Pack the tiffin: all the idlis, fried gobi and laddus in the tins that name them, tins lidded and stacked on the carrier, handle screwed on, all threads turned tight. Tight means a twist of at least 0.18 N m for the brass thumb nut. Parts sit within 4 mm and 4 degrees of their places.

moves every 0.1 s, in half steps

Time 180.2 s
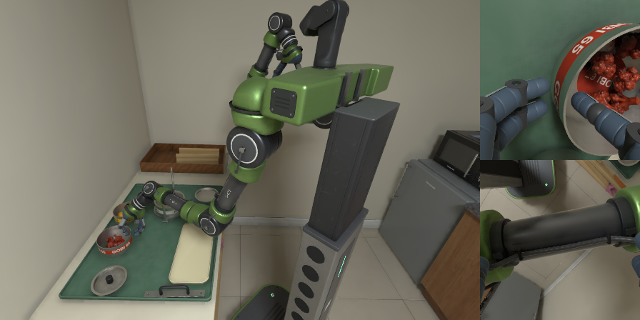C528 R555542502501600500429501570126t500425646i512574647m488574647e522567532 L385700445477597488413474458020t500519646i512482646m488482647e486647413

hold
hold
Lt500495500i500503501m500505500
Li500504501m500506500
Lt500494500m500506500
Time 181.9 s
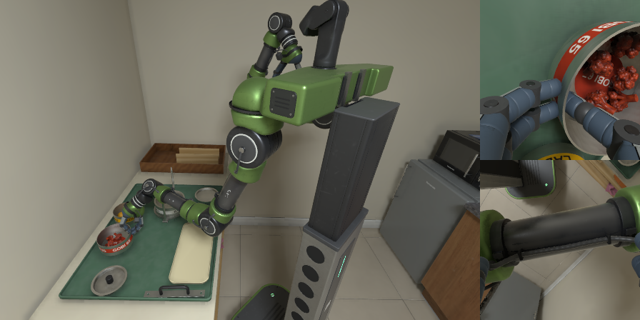C528 R555542502501600500429501570126t500425646i512574647m488574647e522567532 L385696446477597488413475458000t500507645i512494645m488494646e486647413

L503398568500500502500
L504394592
L504394608
L505396616
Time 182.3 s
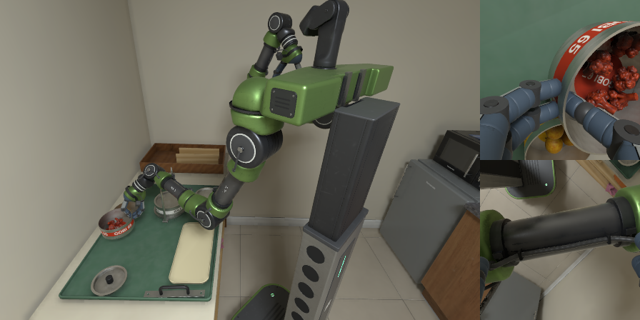C528 R555542502501600500429501570126t500425646i512574647m488574647e522567532 L385682457477597489413474458000t500507645i512494645m488494646e482644419

L510402620
L519410625
L531426629
L546446633
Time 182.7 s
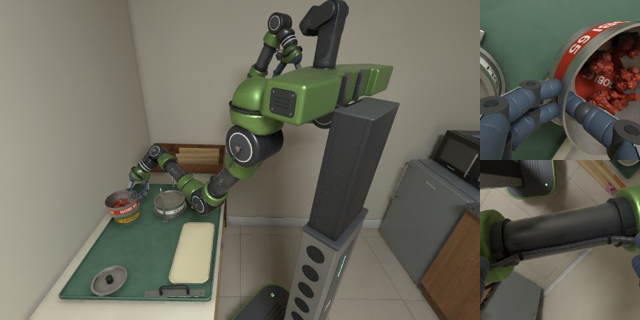C528 R555542502501600500429501570126t500425646i512574647m488574647e522567532 L387668476477597488413474458000t500507645i512494645m488494646e477637431

L562470633
L576492629
L589510619
L595522604502500502500
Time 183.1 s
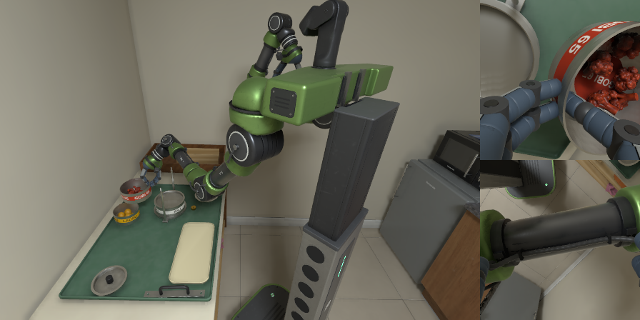C528 R555542502501600500429501570126t500425646i512574647m488574647e522567532 L397666496477597488413474458000t500507645i512494645m488494646e478631442

L598528582
L599532561
L598536541
L598538527
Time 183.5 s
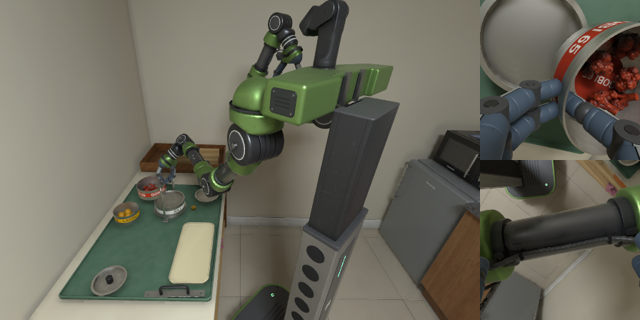C528 R555542502501600500429501570126t500425646i512574647m488574647e522567532 L411671507476597489413474458000t500507645i512494645m488494646e484631447

L597538513
L594538506
L579532502
L563526500
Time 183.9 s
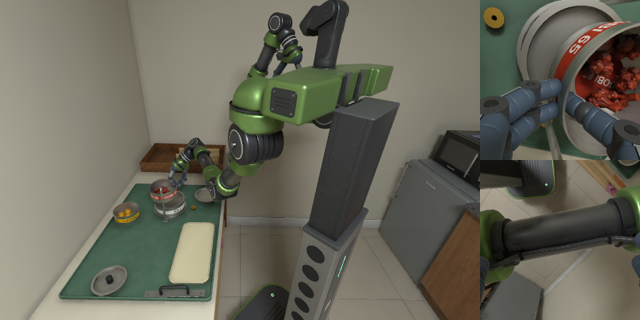C528 R555542502501600500429501570126t500425646i512574647m488574647e522567532 L425677509476597489413474458000t500507645i512494645m488494646e492635445

L540514499
hold
hold
hold
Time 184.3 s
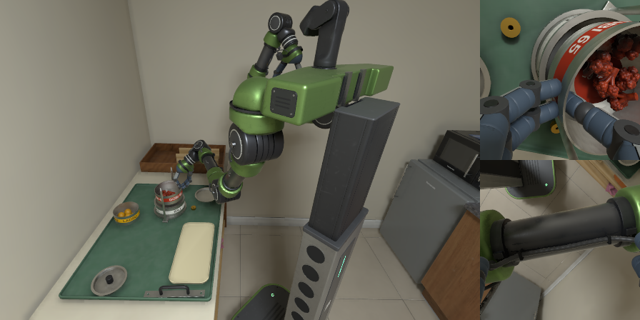C528 R555542502501600499429501570126t500425646i512574647m488574647e522567532 L430679509476597489413474458000t500507645i512494645m488494646e494636444

L502498498498498500500
hold
hold
L502496498500500502500
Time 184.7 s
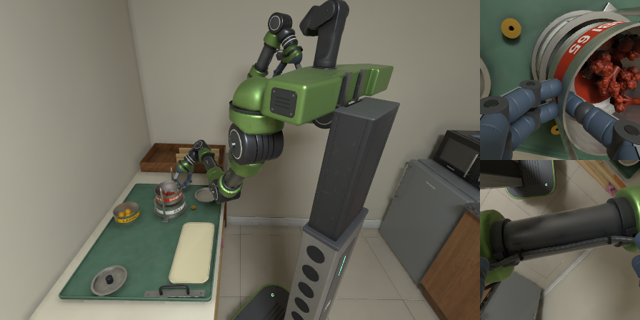C528 R555542502501600499429501570126t500425646i512574647m488574647e522567532 L430679509477597489413474457000t500507645i512494645m488494646e494636444

hold
hold
hold
L498510498496500503500
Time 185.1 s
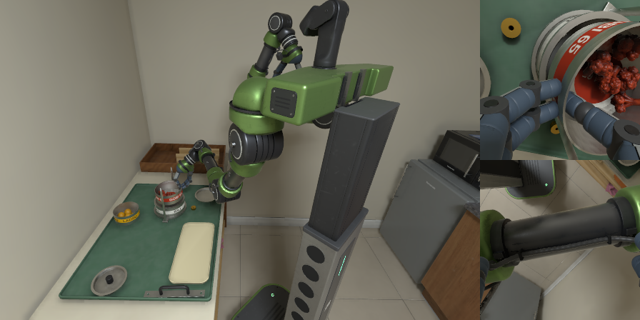C528 R555542502501600499429501570126t500425646i512574647m488574647e522567532 L430679509476597489413474457000t500507645i512494645m488494646e494636444

L496522501493500505500
L496528501491500505500
L498526500
L500522498
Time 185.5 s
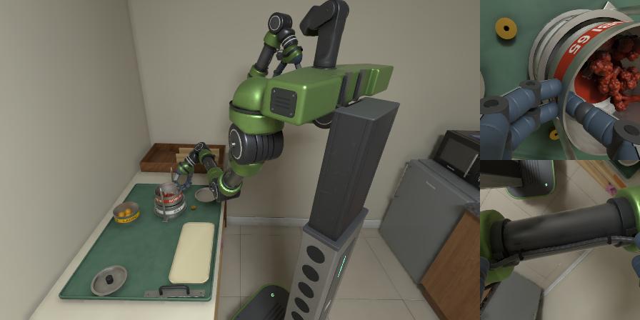C528 R555542502501600500429501570126t500425646i512574647m488574647e522567532 L429682509475596485414471458000t500507645i512494645m488494646e494635445

L502520498
hold
hold
hold
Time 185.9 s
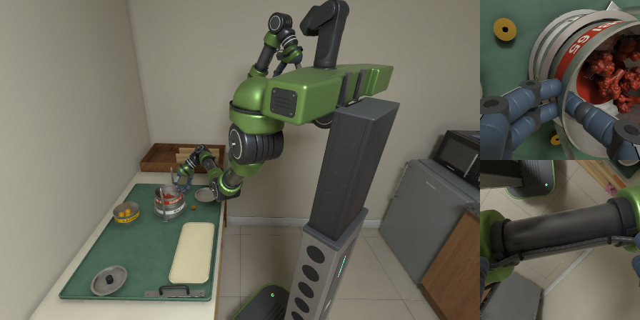C528 R556542502501600500429501570126t500425646i512574647m488574647e522567532 L429685509474595485414470458000t500507645i512494645m488494646e494635446

hold
hold
hold
L499490496
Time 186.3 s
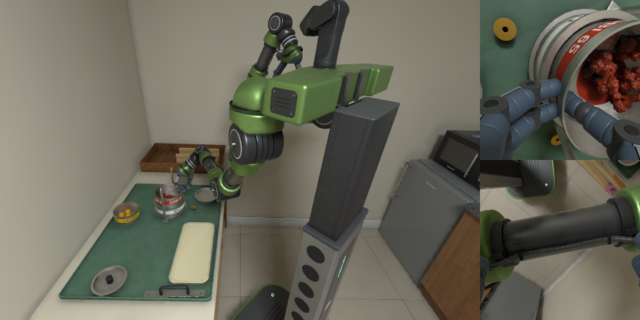C528 R555542502501600499429501570126t500425646i512574647m488574647e522567532 L429685510474595485414470458000t500507645i512494645m488494646e494635446

L499482496
L499476496
L502476498
L502480498
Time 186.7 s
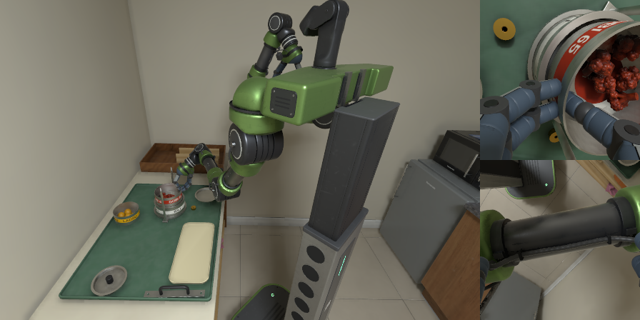C528 R555542502501600499429501570126t500425646i512574647m488574647e522567532 L429683509474596485414470458000t500507645i512494645m488494646e494635445

hold
hold
hold
hold
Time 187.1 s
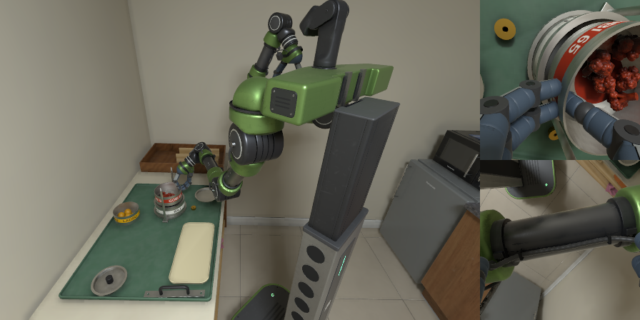C528 R555542502501600499429501570126t500425646i512574647m488574647e522567532 L429682509474596485414471458000t500507645i512494645m488494646e494635445

L503504496
L505512495
L507518495498502500500
L505520495
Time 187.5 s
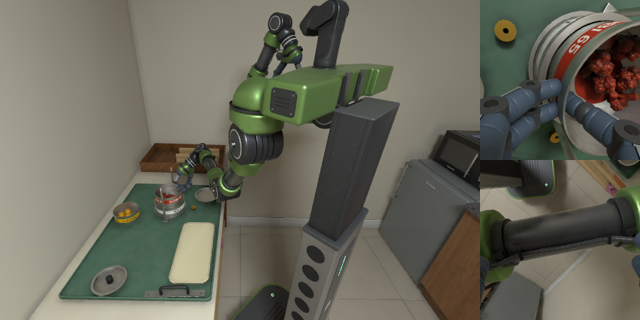C528 R555542502501600499429501570126t500425646i512574647m488574647e522567532 L430684509474596485414470459000t500507645i512494645m488494646e494635445

L503514496
L501508496500500500500
hold
hold
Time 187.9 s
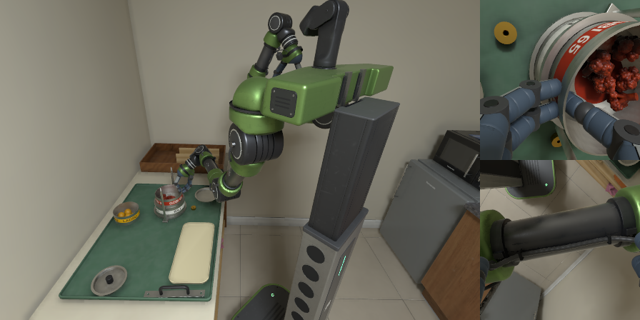C528 R555542502501600499429501570126t500425646i512574647m488574647e522567532 L430685509475596485414471459000t500507645i512494645m488494646e494636445

hold
hold
Lt500487493i500511495m500510495
Lt500499500i500501500m500501500
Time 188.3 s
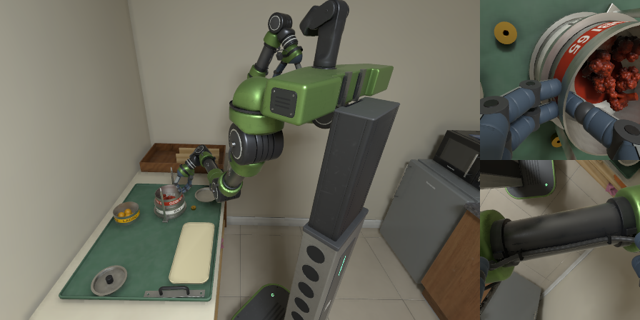C528 R555542502501600499429501570126t500425646i512574647m488574647e522567532 L430685509475596485414471459000t500508645i512493646m488494646e494636445

Lt500502500i500499500m500499500
L502494500t500502500i500497500m500497500
L504478499t500503499i500496499m500496499
L508460499500502500500t500507500i500491500m500491500
L525450503500518498500t500511500i500490501m500490501
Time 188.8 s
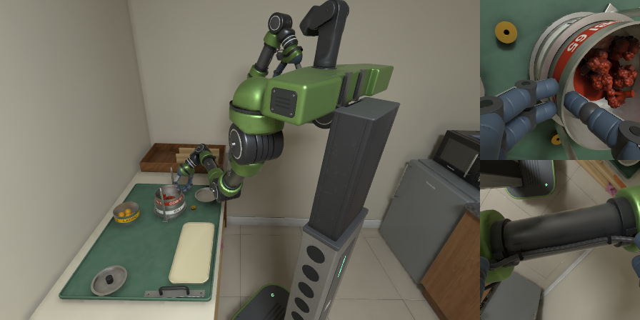C528 R555542502501600499429501570126t500425646i512574647m488574647e522567532 L430683509475596485414471459007t500513645i512489645m488489646e494636445

L543452506499536496500t500508500m500492501
L562466510499558492500
L574482512499572492500t500501500m500498500
L580498513499582490500
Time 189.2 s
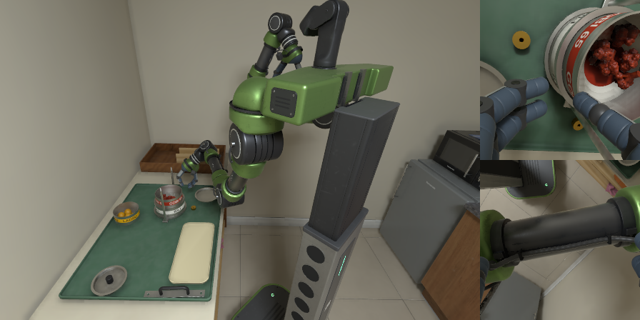C528 R555542502501600499429501570126t500425646i512574647m488574647e522567532 L437677511475596490406473481022t500520645i512481646m488481647e499640439

L583508515501586490500
L583518515501588490500
L579526514501588490500
L577534514501588490500
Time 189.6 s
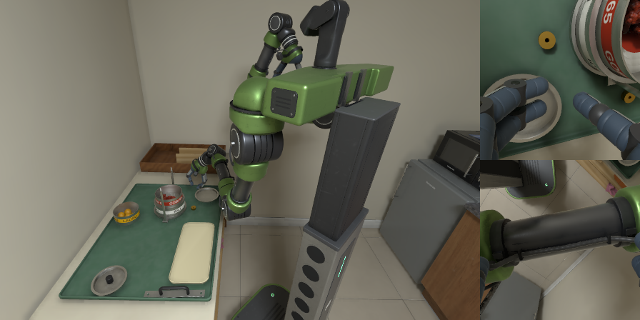C528 R556542502501600499429501570126t500425646i512574647m488574647e522567532 L450680513478598501405479524022t500521645i512481646m488481647e505647428

L575540514501588490500
L575546514501588490500
L573552515501586490500
L566558513501578490500
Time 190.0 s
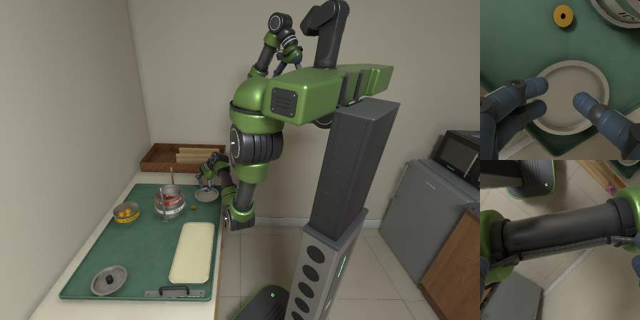C528 R555542502501600499429501570126t500425646i512574647m488574647e522567532 L461686516485599508425483564022t500521645i512481646m488481647e508650419

L558564510501566492500
L541564507501546494500
L525558503
L512538502
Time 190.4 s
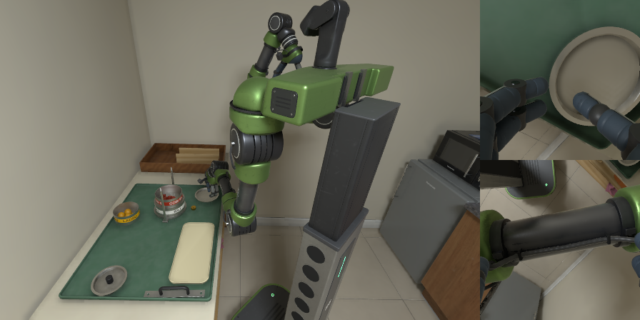C528 R555542502501600499429501570126t500425646i512574647m488574647e522567532 L468695518492599512445486582022t500521645i512481647m488481647e510651415

L506522499
hold
hold
hold
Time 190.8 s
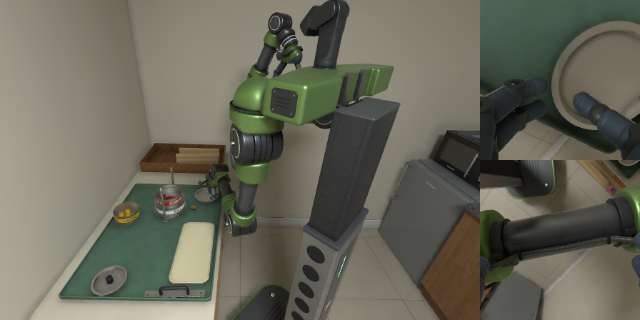C528 R555542502501600499429501570126t500425646i512574647m488574647e522567532 L469699518493599512448486584022t500521645i512481647m488481647e510651414

hold
L502518500
L502536500
L502548500
L500548500
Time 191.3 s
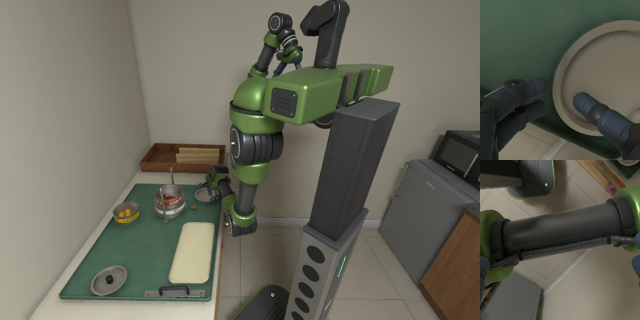C528 R555542502501600500429501570126t500425646i512574647m488574647e522567532 L469703518493599512447486584022t500521645i512481646m488481647e510651414

L500542498
L500536498
L502524498500500500500
L502514498
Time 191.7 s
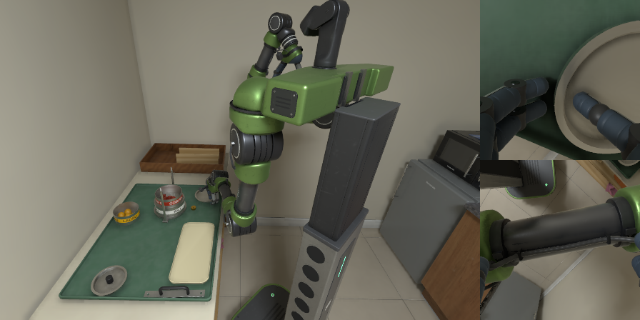C528 R555542502501600500429501570126t500425646i512574647m488574647e522567532 L469709518493599512447486584022t500521645i512481646m488481646e510651414

hold
hold
Li500499501m500499501
Li500498501m500498501
Lt500497501i500502501m500502501
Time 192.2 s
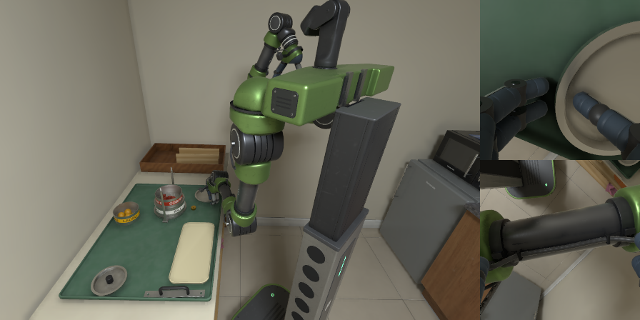C528 R556542502501600500429501570126t500425646i512574647m488574647e522567532 L469709518493599512447486584022t500520645i512482646m488482646e510651415

Lt500496501i500504501m500504501
Lt500496500
Lt500494500i500505500m500505500
Lt500494500i500505500m500505500
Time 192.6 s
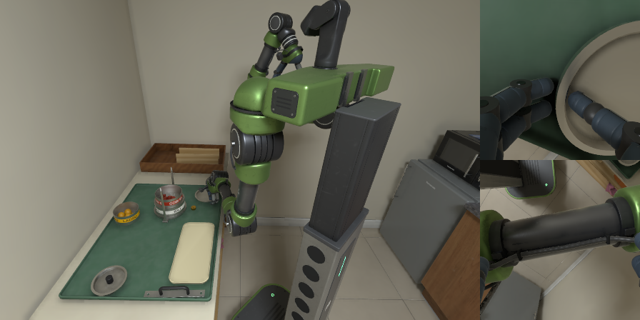C528 R556542502501600500429501570126t500425646i512574647m488574647e522567532 L469709518493599512447486584012t500515646i512486646m488486646e510651415

Lt500495500i500505500m500505500
Lt500494499i500504500m500504500
Lt500494500i500501500m500501500
Lt500497500m500499500
Lt500490496i500508497m500508497
Lt500481489i500517492m500517492
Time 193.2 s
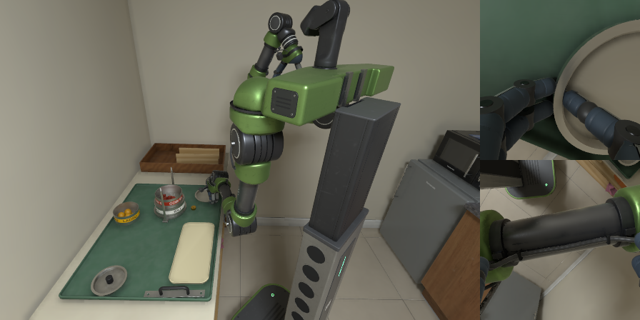C528 R556542502501600500429501570126t500425646i512574647m488574647e522567532 L469709518492599512448485584005t500510646i512488647m488488647e510651415

Lt500474483i500523488m500524488
L501500496m500522489
L501482496t500476485i500522489
L501460494t500476486
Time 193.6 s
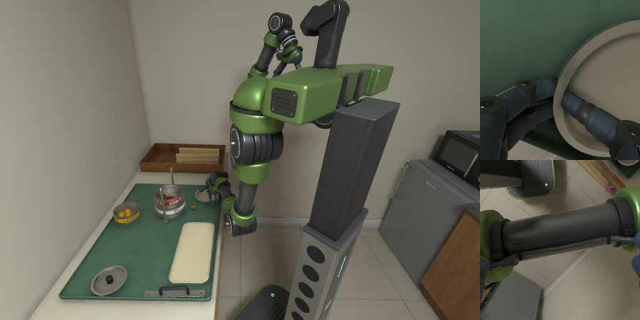C528 R555542502501600499429501570126t500425646i512574647m488574647e522567532 L469709518493599512447486584002t500509644i512490646m488490646e510651414

L496428482500496500500
L491404465500490500500
L487392445500484500500
L483386430500480500500
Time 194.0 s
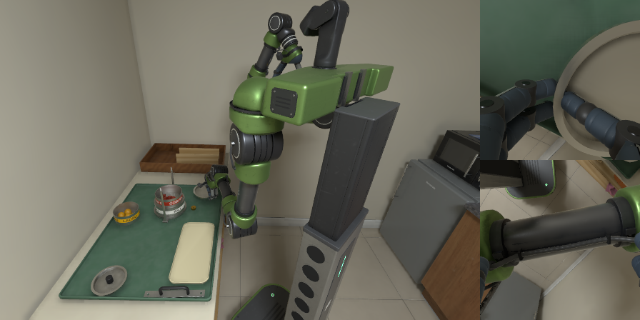C528 R555542502501600499429501570126t500425646i512574647m488574647e522567532 L468697514492599512444486582002t500509644i512490646m488490646e510652412

L479388418500478500500
L476392410500478500500
L473406405500472500500
L467422404498468500500
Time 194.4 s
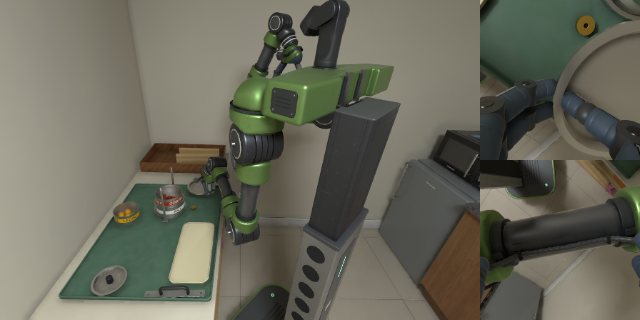C528 R555542502501600499429501570126t500425646i512574647m488574647e522567532 L465683504491599511437486576002t500509644i512490646m488490646e512653406

L449450422498466500500
L430474445498468500500
L413490469498474500500
L405498486500480500500
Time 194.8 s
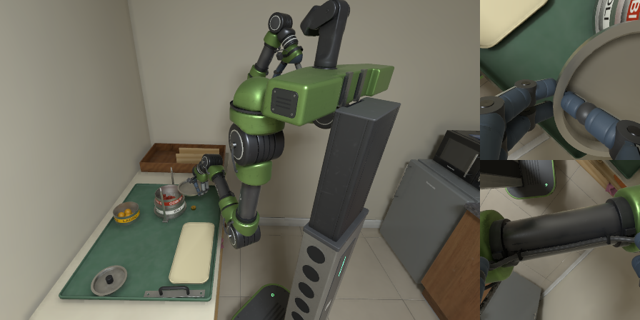C528 R556542502501600500429501570126t500425646i512574647m488574647e522567532 L455675492490599509424487563002t500509644i512490646m488490646e511653404

L403498497500482502500
L403498501500484502500
L404498505500484502500
L408498504500484502500
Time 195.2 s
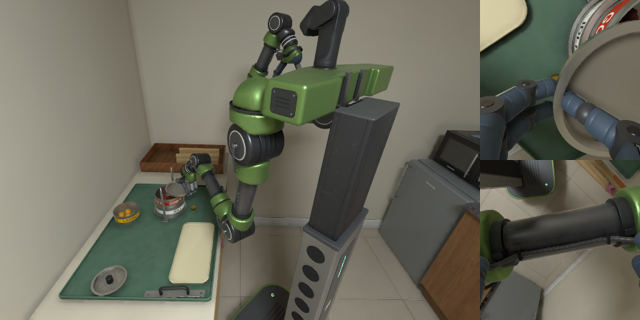C528 R555542502501600499429501570126t500425646i512574647m488574647e522567532 L443675492489599508419487557002t500509644i512490646m488490646e506652410

L420498505500484502500
L434498503500486502500
L458498502
hold
